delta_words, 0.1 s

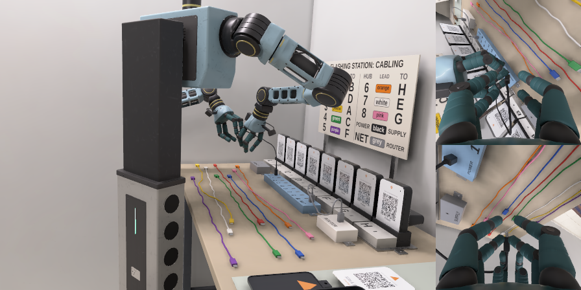R 119 260 1414, -30 91 29, -69 0 -73, 17, tips 19 -16 131, 19 17 131, -19 7 128, -19 -14 130. L 75 223 1450, 49 73 -47, -57 68 46, 32, tips 19 23 131, 19 -25 131, -19 -24 131, -19 24 131. Base. Camera 407, 1 18 98, 100 -3 0

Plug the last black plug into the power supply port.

R right 0 open 1t500500500i500500500m500486492r500516493 L right 10 down 14 near 13 ccw 2 tipleft 2 close 8t500495500i500504500m500505500r500495500 B500500500
